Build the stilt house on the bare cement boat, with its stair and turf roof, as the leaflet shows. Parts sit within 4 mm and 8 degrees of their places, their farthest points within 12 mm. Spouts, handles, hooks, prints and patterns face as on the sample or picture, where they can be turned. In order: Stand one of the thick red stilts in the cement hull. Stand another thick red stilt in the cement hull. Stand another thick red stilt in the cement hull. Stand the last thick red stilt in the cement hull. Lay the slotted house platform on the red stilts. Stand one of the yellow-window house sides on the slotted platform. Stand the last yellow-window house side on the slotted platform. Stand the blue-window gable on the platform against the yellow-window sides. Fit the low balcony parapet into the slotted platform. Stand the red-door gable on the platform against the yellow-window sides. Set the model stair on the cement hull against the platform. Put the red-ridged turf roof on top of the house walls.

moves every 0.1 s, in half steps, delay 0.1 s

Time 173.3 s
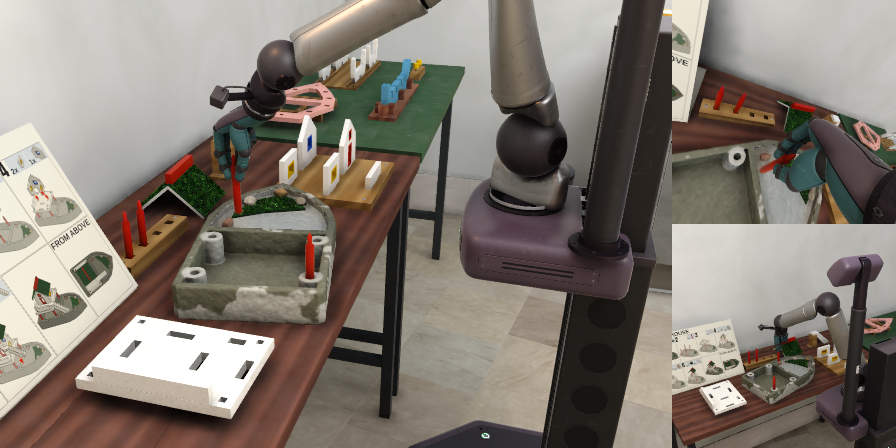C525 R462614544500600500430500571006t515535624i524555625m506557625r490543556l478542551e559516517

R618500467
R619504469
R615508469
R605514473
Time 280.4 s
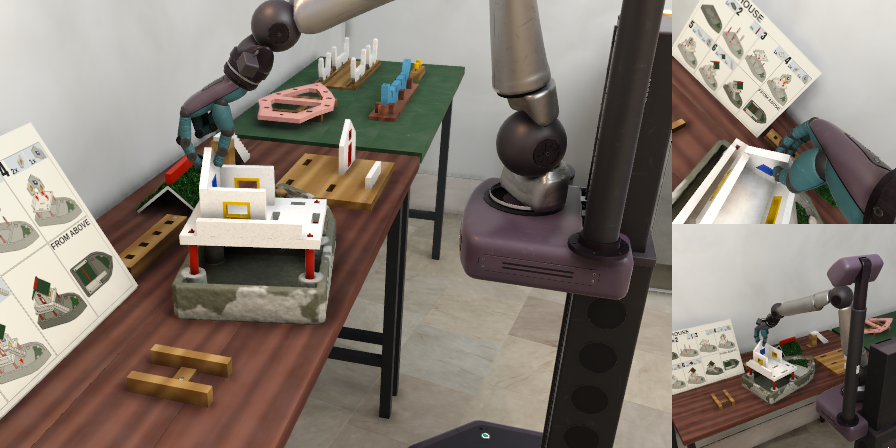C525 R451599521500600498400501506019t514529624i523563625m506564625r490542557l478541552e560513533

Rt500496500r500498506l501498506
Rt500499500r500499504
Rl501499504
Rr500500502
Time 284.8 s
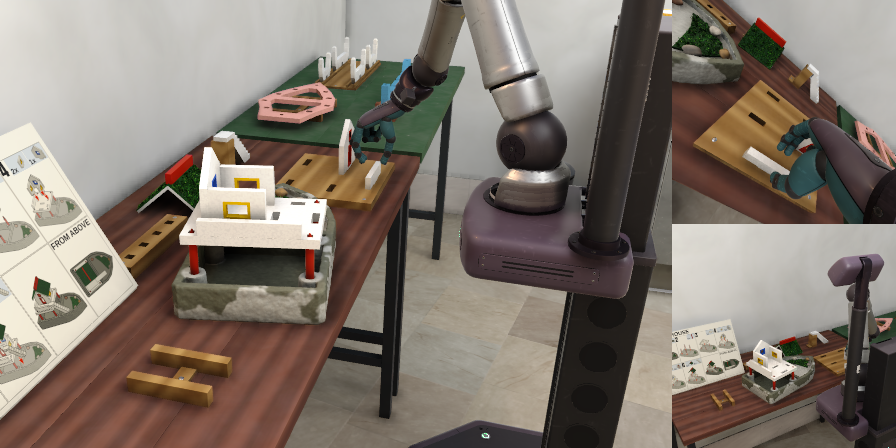C525 R524639632500600499404500527032t515523624i523570625m506570625r490541566l478539560e557521572

hold
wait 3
R501500497
R500500496
hold
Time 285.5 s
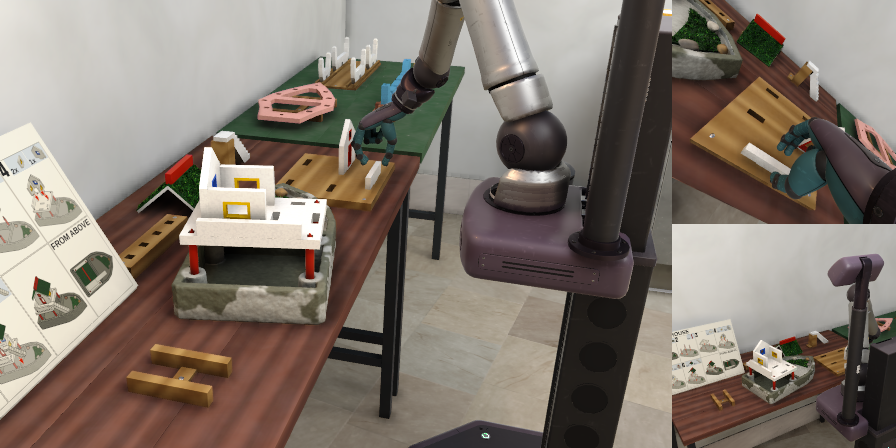C525 R524639633500600499404500527032t515523624i523570625m506570625r490541566l478539560e557521572

hold
hold
hold
R500516500t500506500i500496500m500496500
R500532500
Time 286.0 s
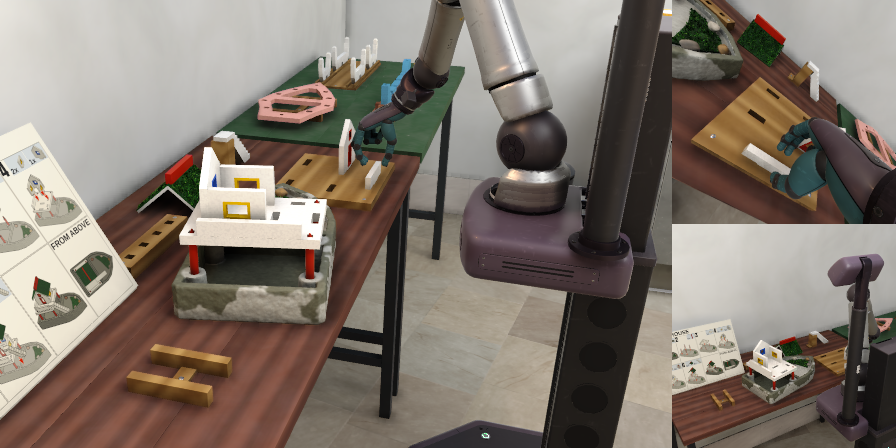C525 R524640632500600499404500527030t515524624i523569625m506570625r490541566l478539560e556521573

R500544500i500496500m500496500
R500544500t500503499i500499500m500499500
R502532499t501508498i500497499m500497499r500500498l501500498
Rt500502500i500499500m500499500r500499500l501500500
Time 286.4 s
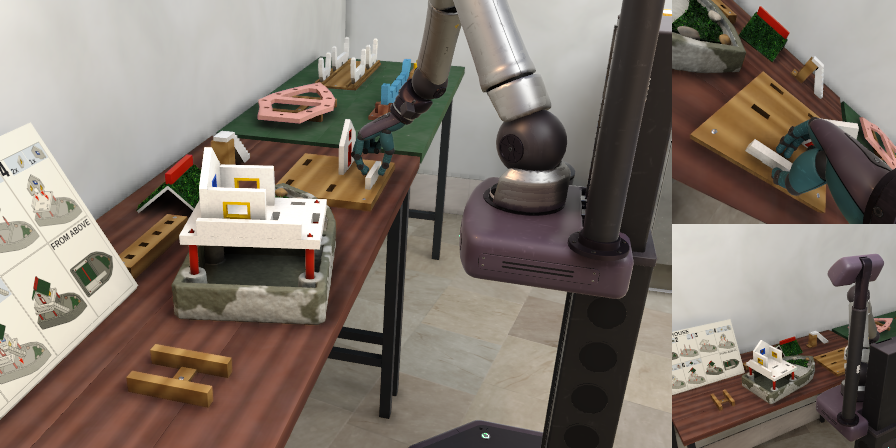C525 R524647633500600499404501527019t515531624i523565625m506566625r490541565l479539559e554524577

Rt500505499i500498499m500497499r500500499l500500499
Rt500500501i500498501m500497501r500500502l500500501
Rt500501501i500497501m500496501r500500501
Rt500501501m500496501
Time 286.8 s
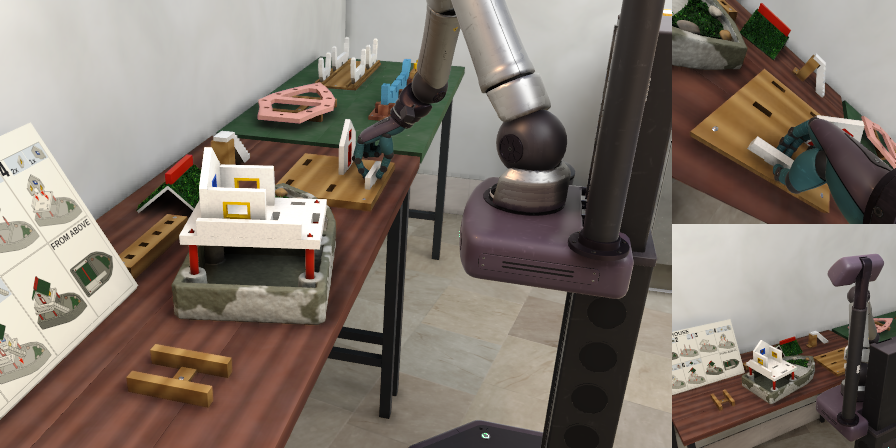C525 R524647632500600499404500527014t515534624i523563626m506562625r490540566l479539559e554524578

Rt500503500i500495500m500495500
Rt500504500i500494500m500494500
Rt499500500i500494500m500499500
Rt500504499i500498499m500498499
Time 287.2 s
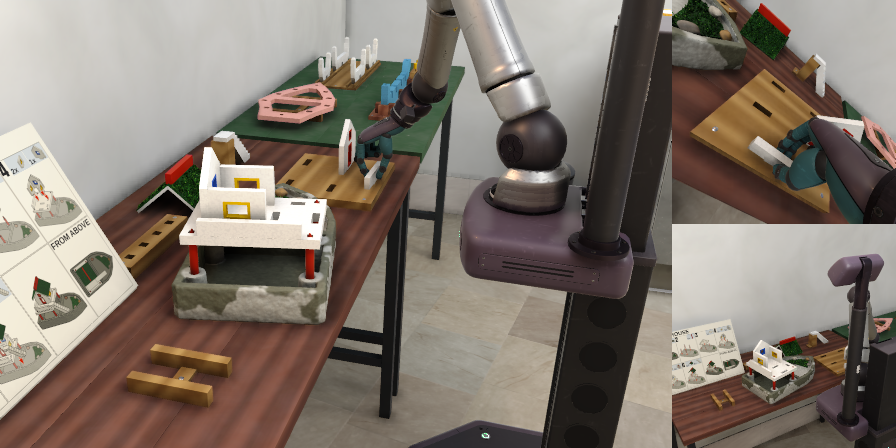C525 R524647632500600499404500527009t515534625i524558626m507558626r490540566l479539560e554524578

Rt501511496i499497498m499495497r500500498l500501498
Rt502518494i499495497m499493496r500500497l501500497
Ri499493497m499493496r500500497l501500497
Ri499492497m500492496r500500497l501501497
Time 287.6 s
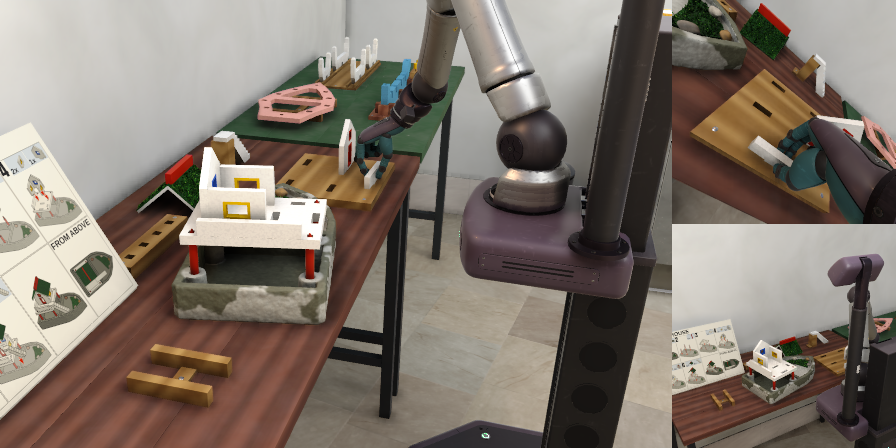C525 R524647632500600499404500527007t515536624i524559625m506558625r490540563l479539557e554524578

Rr500500497l501500498
Rm500492497r500500497l500500498
Rr500500497l500500498
hold
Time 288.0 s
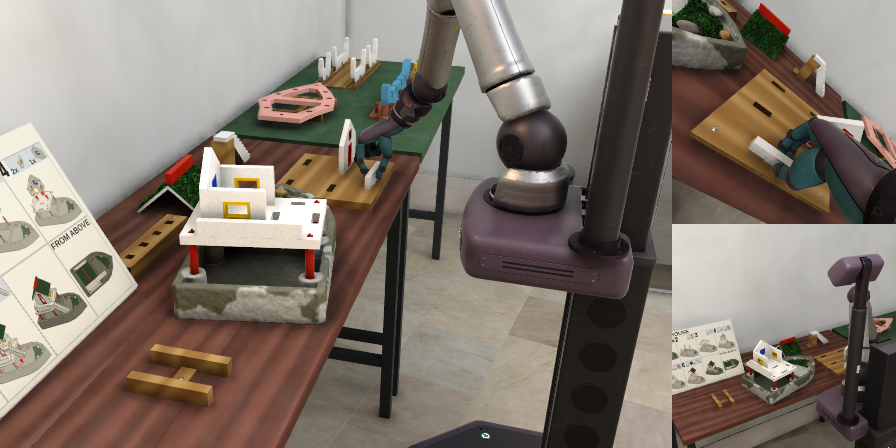C525 R524647632500600499404500527007t515536624i524559625m507558625r490540560l479540554e554524578

Rr500501498l500501498
hold
R502496499
R502484499r499501498l500501499
R501468497
R498452490
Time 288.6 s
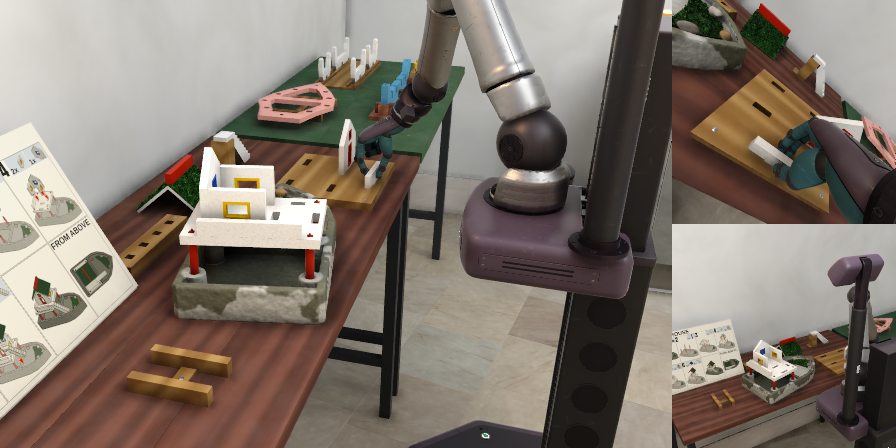C525 R524646633500600499404500527007t515536624i524559625m507558626r490541557l478541552e555523577

R495440476r500502499l500501499
R490432454500498500500
R484430429500496500500
R476432404500494500500
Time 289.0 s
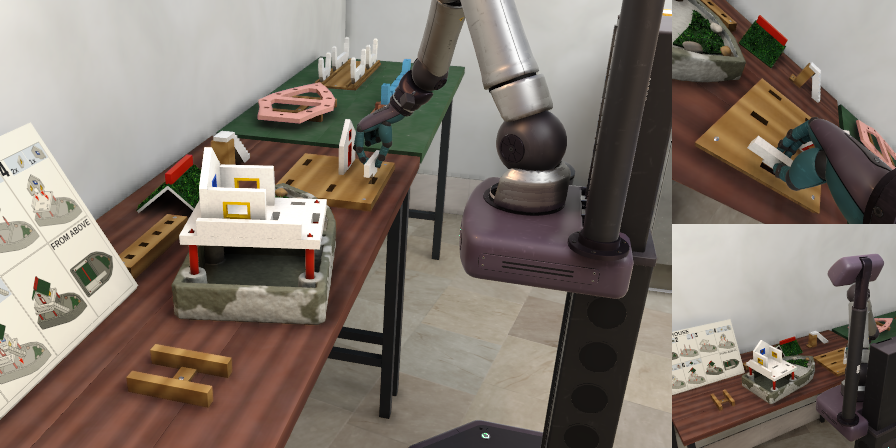C525 R523637628500600499404500526007t515536624i524559625m507558626r490543556l478542551e559518567

R472434386500494500500
R470440376500494500500
R469444370500492500500
R468450368500492500500
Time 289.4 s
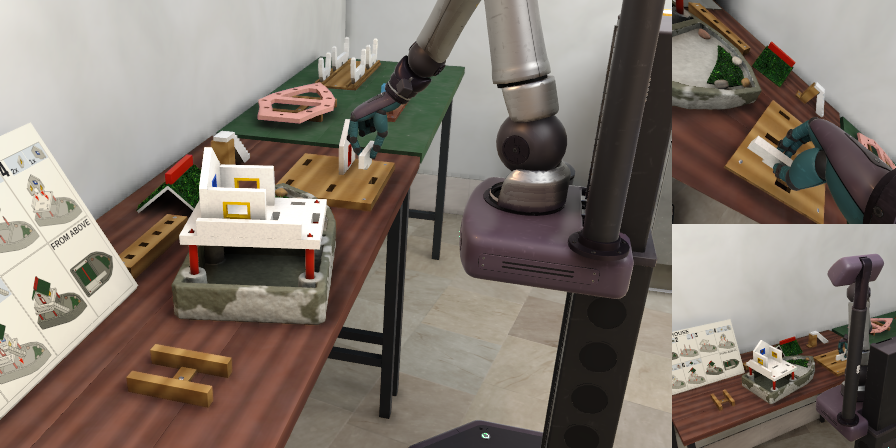C525 R518627611500600500403500523007t515536624i524559625m507558626r490543556l478542551e571511550

R468452366500492500500
R468456366500492500500
R467456365
R465458365498494501500
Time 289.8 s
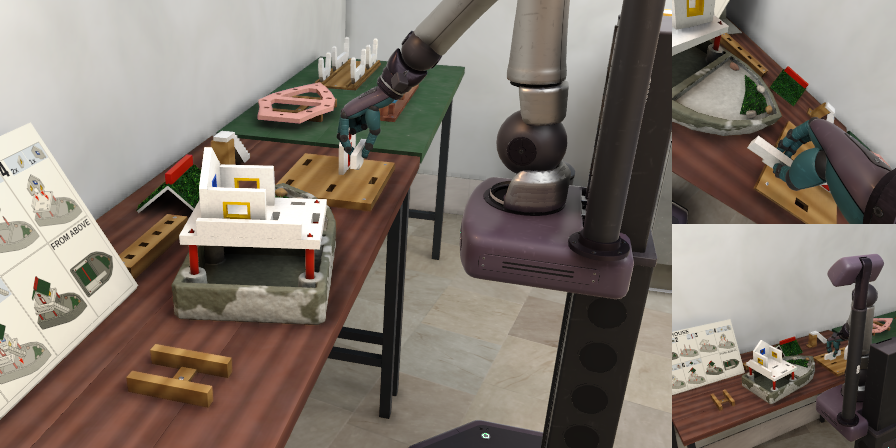C525 R513620590501600500402501519007t515536624i524559625m507558626r490543556l478542551e587509539

R465460365498494501500
R465462365498492501500
R466464367
R470468376500494500500
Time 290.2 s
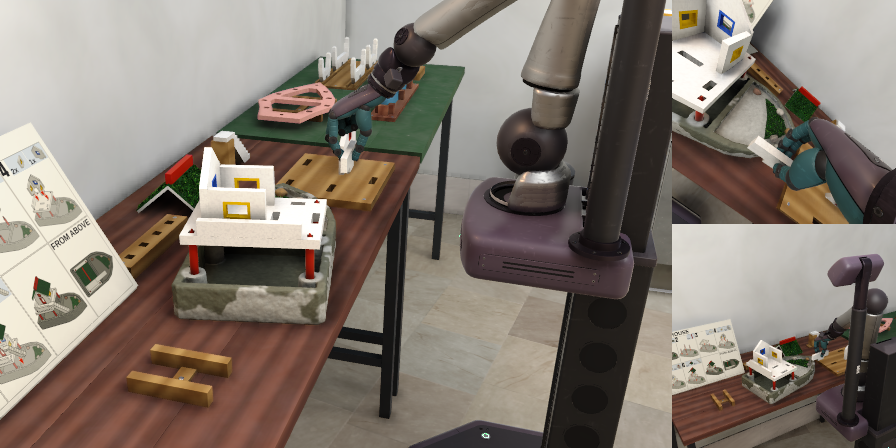C525 R507613568501600500401501515007t515536624i524559625m507558626r490543556l478542551e599511533

R472472388500494500500
R474476398
R476480402498496501500
R475482400498496501500
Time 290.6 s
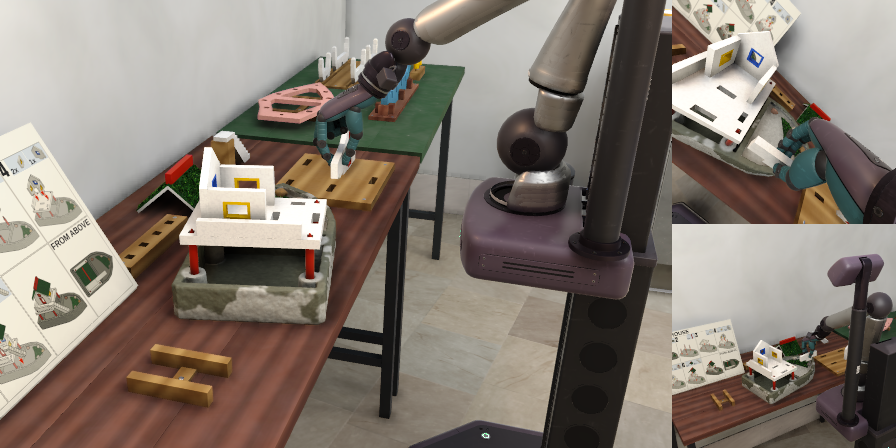C525 R502609550501600501401501512007t515536624i524559625m507558626r490543556l478542551e603512531

R473484396498494501500
R473488390498494501500
R472494388498494501500
R473504396498494501500
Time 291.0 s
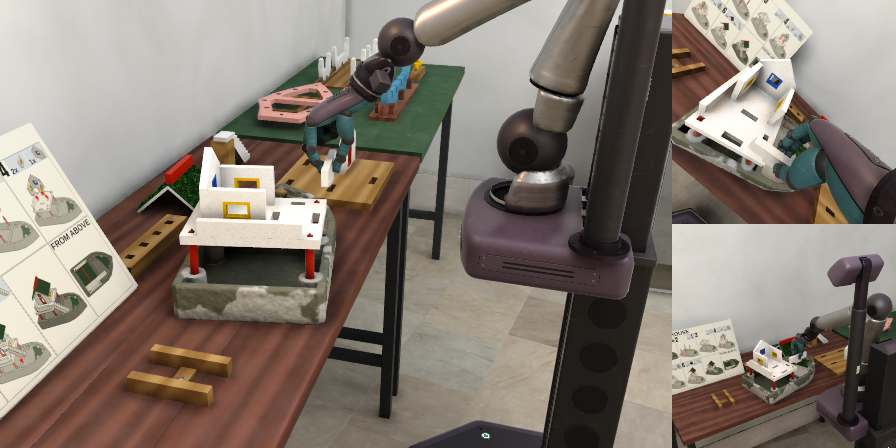C525 R498607534500600501400500509007t515536624i524559625m507558626r490543556l478542551e602511529

R477514410
R484524433t503516494
R491528456498498501500
R495522478
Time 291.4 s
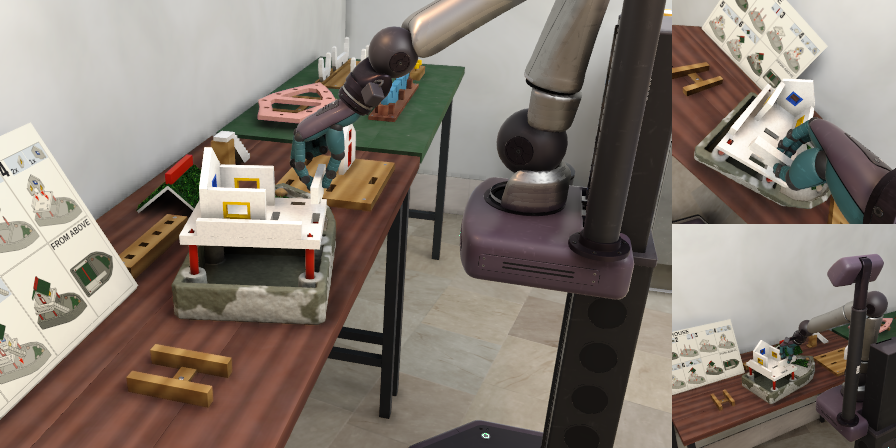C525 R495609520501600500400500507007t516536624i524559625m507558625r490543556l478542551e596510531

hold
hold
hold
hold
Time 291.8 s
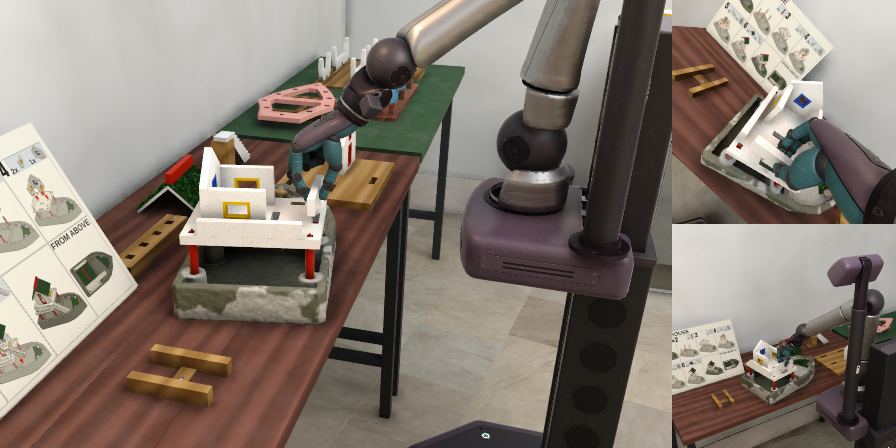C525 R494611518500600500400500506007t516536624i524559625m507558625r490543556l478542551e594510532

hold
hold
hold
R501500504
R500500506
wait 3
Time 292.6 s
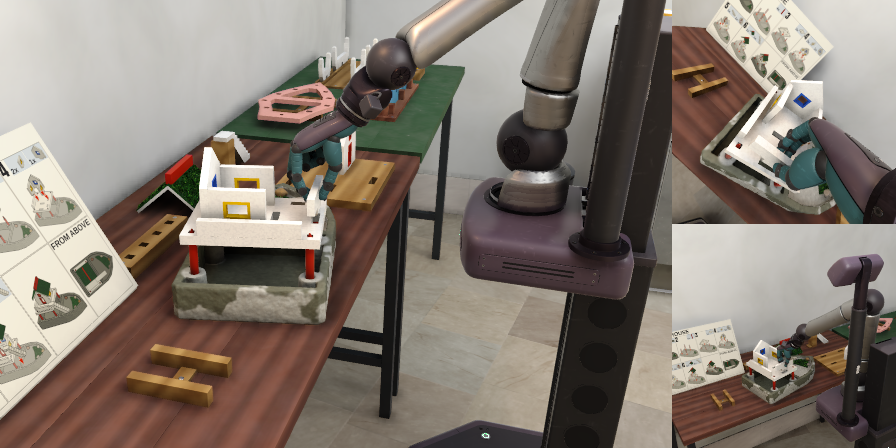C525 R494612519500600500400500506007t516536624i524559625m507558625r490543556l478542551e594510532

hold
R503502501500498500500
R503506501503496501500
R503510501503494503500
R503512501505492502500
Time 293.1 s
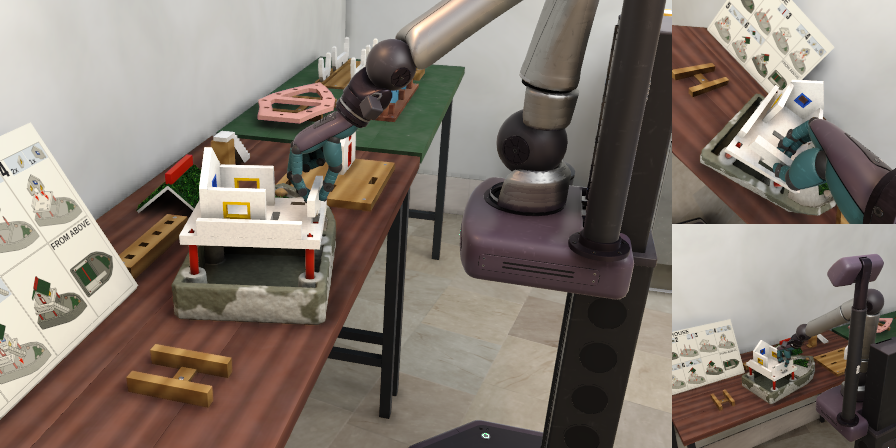C525 R494612519500600501400500505007t516536624i524559625m507558625r490543556l478542551e593510532

R503514501
R503512501
R503512501
R503512501t501515495m499491496
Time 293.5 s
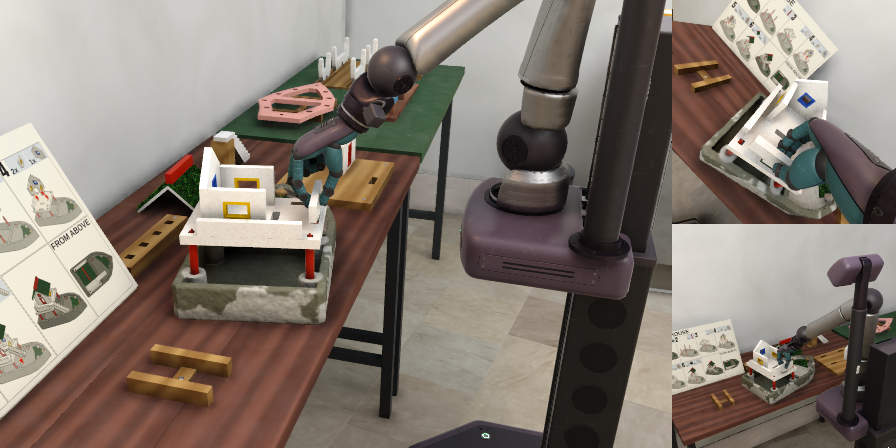C525 R494615519499600503400499502007t516536624i524559625m507558625r490543556l478542551e592510533

R501512502
R501512502
R501512502e488500503
R503514501
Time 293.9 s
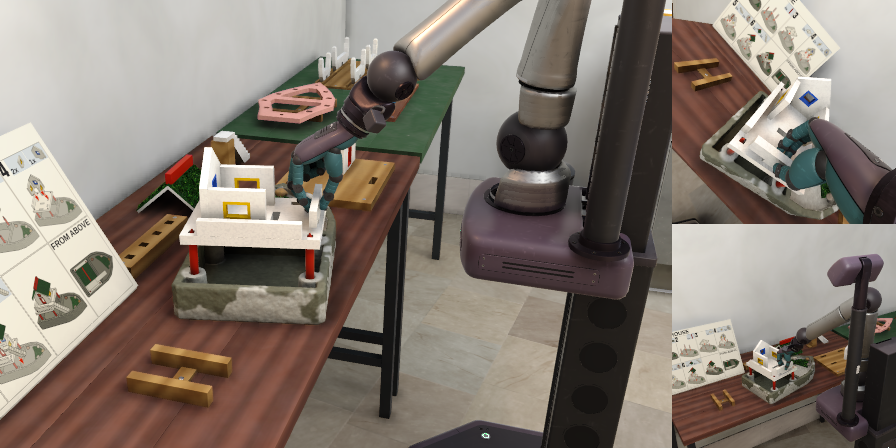C525 R494617519499600502400499502007t516536624i524559625m506558625r490543556l478542551e590509534

R503514501
R503514501
R503514503
R503514503e473498545
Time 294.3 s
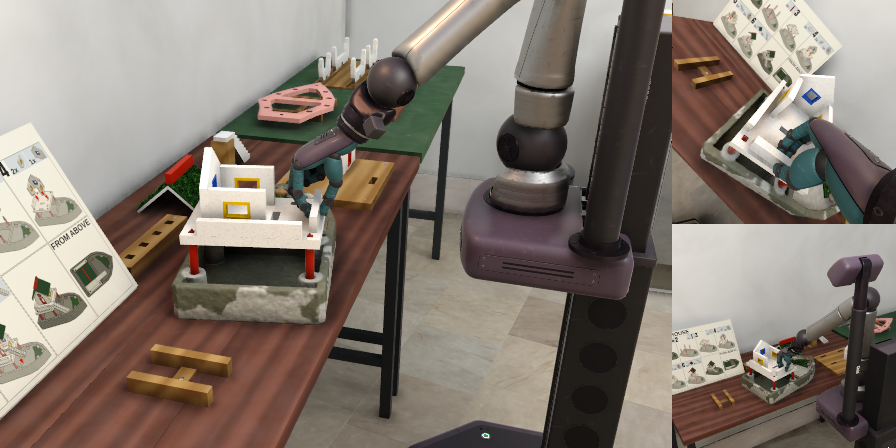C525 R494619519499600503400499502007t516536624i524558625m506558625r490543556l478542551e587509536

Re473498552
R503510503
R503508503
hold
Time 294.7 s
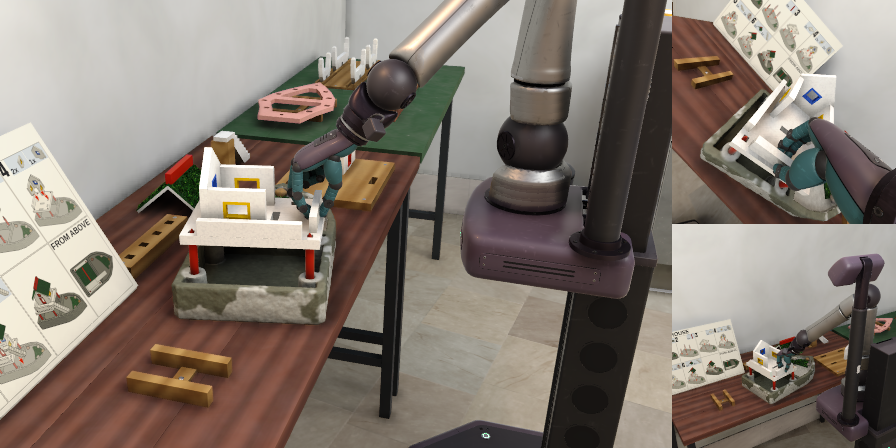C525 R494619518499600502400499502007t515536624i524558625m506557625r490543556l478542551e584509543

hold
hold
hold
R506506504501500497500e512500471
R506498504502500499500e524500454
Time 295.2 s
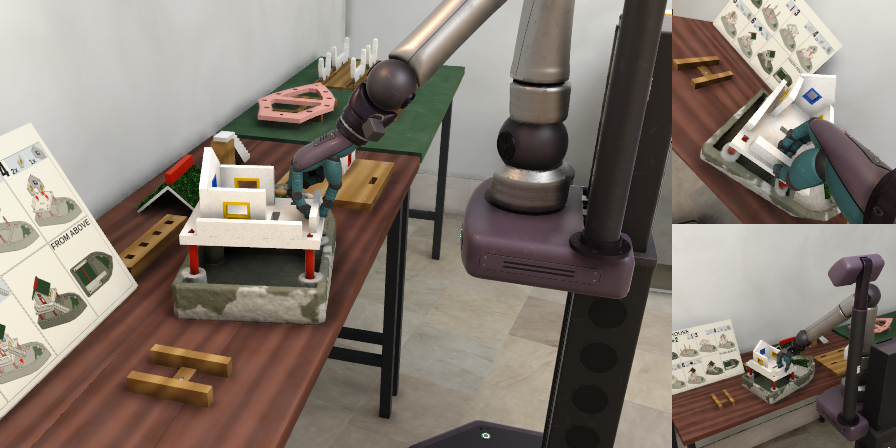C525 R494619518499600502400499502007t515536624i524558625m506557625r490543556l478542551e584509543

R503496503
Rt501512496i499495499m500495498
R503498503t500504499i500498499m500498499
R503498503t500499500i500501500m500501500
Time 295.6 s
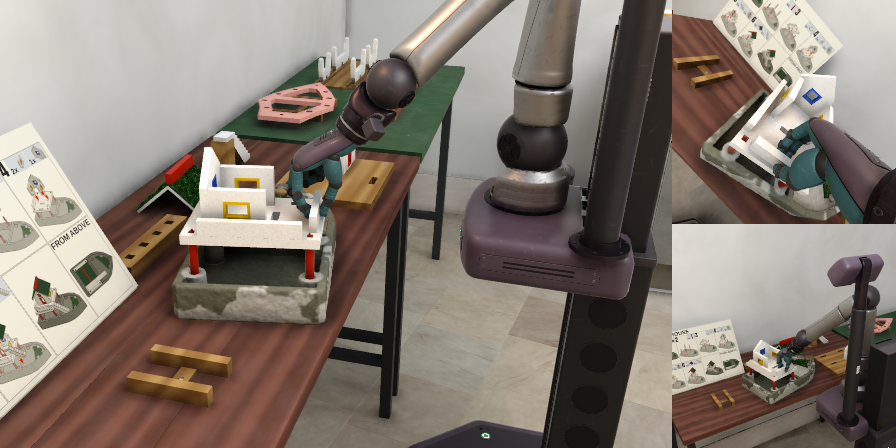C525 R494619518499600503400499502007t515535624i524558625m507558625r490543556l478542551e586509538

Rt500497500i500503500m500503500
Rt500495500i500504500m500504500
Rt500491500i500509500m500509500r500498504l500498503
R501498502498500501500t500493500i500506500m500507500r500499504l501497505
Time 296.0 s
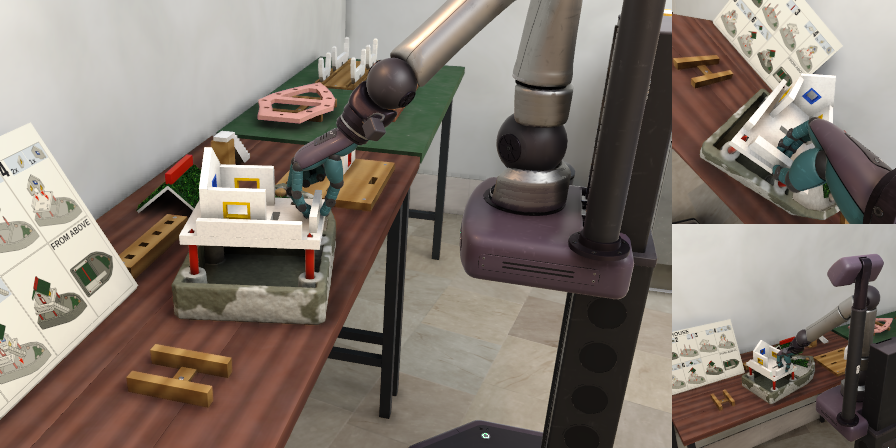C525 R494619519499600503400499502016t515531624i524562625m507562625r490543556l478542551e586509537

Rt500496500r500498507l500499503
Rr500500504l501499505
Rr500500503
Rr500500502l501499504
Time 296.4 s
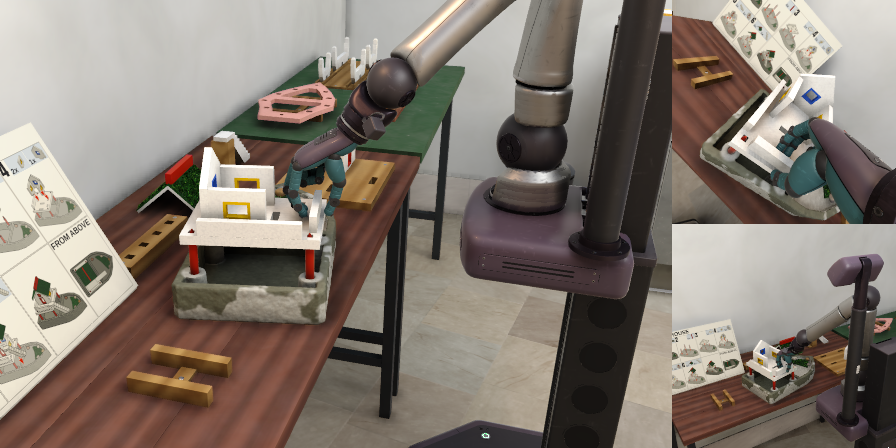C525 R494619519499600502400499502027t515526624i524567625m507568625r490541563l478540557e587509537

Rr500500502
hold
Rr500499501
Rr500499501
hold
Rr500500501
R503498501
R503484503
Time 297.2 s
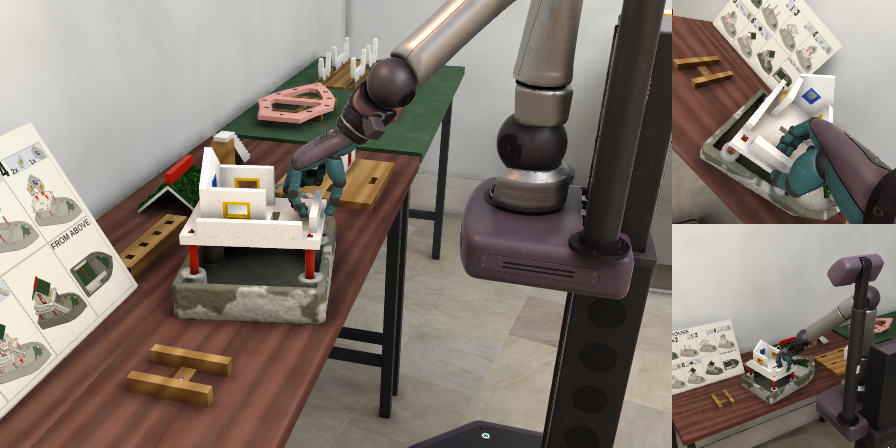C525 R494619519499600502400499502027t515526624i524567625m507568625r490540566l479539559e587509537

R503466503t500497500i500504500m500504500
R501452504
R502450506t500497500
R503458523
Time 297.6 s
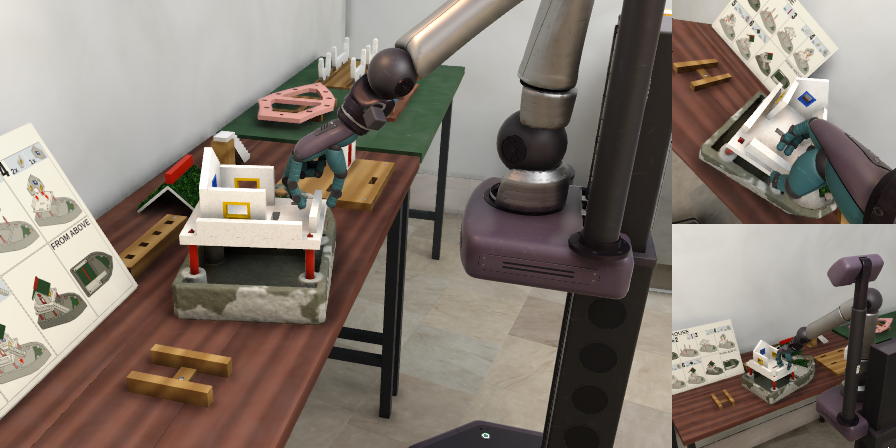C525 R494613519499600503400499502033t515523624i524571625m507571625r490540566l479539559e593510532

R505470545
R509482576500504500500
R514490604500506500500
R517494627500506500500
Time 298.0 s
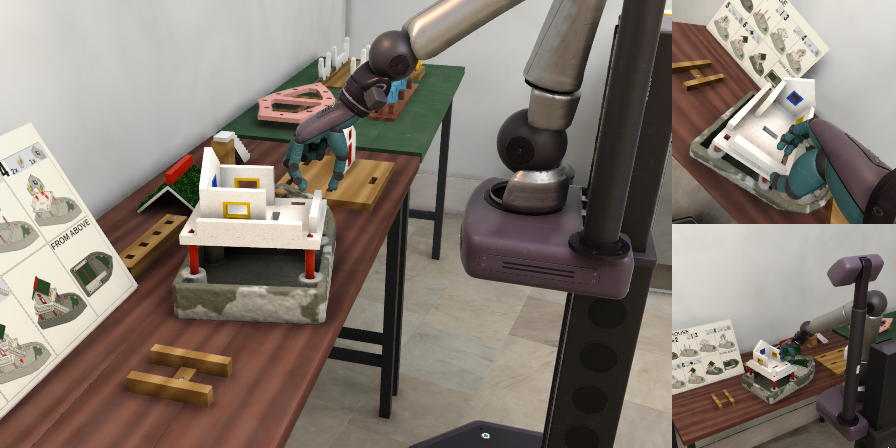C525 R495609529499600503400499504034t515522624i524571625m507571625r490540566l479539559e598510531

R516498642500506500500
R517500650500508500500
R519502654500508500500
R519504654500508500500
